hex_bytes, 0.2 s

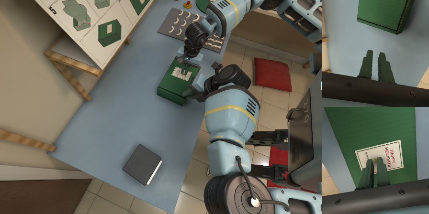R 150 630 486, -5 99 -9, -90 0 44, 8. L 135 547 304, -46 86 22, 77 51 -38, 12. Base. Camera 726, 4 91 41, 100 -5 0

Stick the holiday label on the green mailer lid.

7F673D87A800800800EB07277B97E46FF808801E38800800800
